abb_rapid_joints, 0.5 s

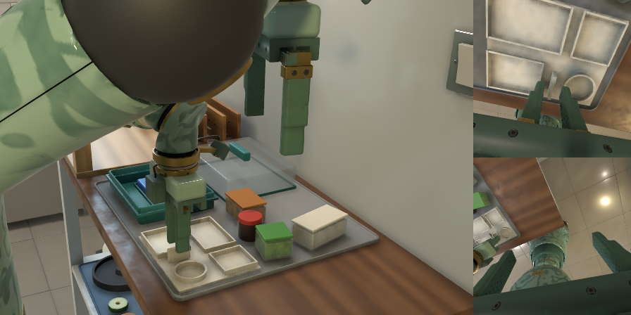R joints 137 33 -97 98 -99 123 -157, 441 -140 322, 0 0 -100, 0 -100 0, 110. L joints 74 35 -72 125 122 -130 -34, 381 117 47, -1 -1 -100, 24 -97 1, 23. Torso joints 286. Base. Camera 265 -656 503, 24 89 -38, 97 -26 1
T_ROB_R: MoveAbsJ [137.0,32.9,-97.2,98.1,-99.4,122.6,-156.7], vmax, fine, tool0;
T_ROB_R: g_MoveTo 110.0;
T_ROB_L: MoveAbsJ [73.5,34.5,-71.7,124.7,121.9,-130.4,-34.0], vmax, fine, tool0;
T_ROB_L: g_MoveTo 23.2;
Set_torso [285.8];
Set_base [0.0,0.0,0.0];

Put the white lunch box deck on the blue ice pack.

T_ROB_L: MoveAbsJ [70.9,34.5,-71.6,124.2,118.5,-129.9,-35.6], vmax, fine, tool0;
